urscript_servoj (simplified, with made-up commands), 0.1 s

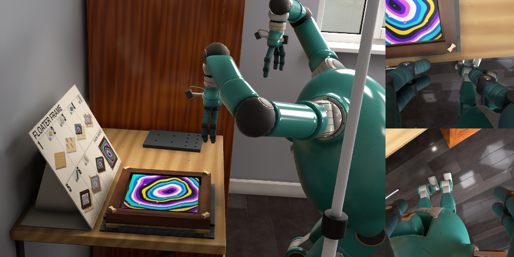R joints 146 83 -69 129 -42 101 5, 281 -177 283, 0 0 -100, -17 -99 0, 113, tips 0 -65 145, 12 64 147, -12 65 146. L joints 98 98 -43 127 -63 103 -22, 363 297 187, 0 1 -100, 15 -99 -1, 50, tips 0 34 146, 12 -33 147, -12 -33 146. Torso joints 400. Base. Camera -13 1618 736, 29 -89 -36, -94 -33 5
right: servoj([2.5564, 1.4497, -1.2066, 2.2548, -0.7246, 1.7670, 0.0900])
right: rq_move(27)
right: set_thumb([0.000, -0.065, 0.145])
right: set_index([0.012, 0.064, 0.147])
right: set_middle([-0.012, 0.065, 0.146])
left: servoj([1.7045, 1.7117, -0.7564, 2.2127, -1.1050, 1.8006, -0.3904])
left: rq_move(155)
left: set_thumb([0.000, 0.034, 0.146])
left: set_index([0.012, -0.033, 0.147])
left: set_middle([-0.012, -0.033, 0.146])
set_torso([0.400])
set_base([0.000, 0.000, 0.0000])

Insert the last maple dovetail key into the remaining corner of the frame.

right: servoj([2.5567, 1.4490, -1.2066, 2.2551, -0.7245, 1.7666, 0.0909])
right: rq_move(28)
left: servoj([1.7146, 1.7690, -0.7426, 2.1968, -1.0733, 1.8084, -0.4437])
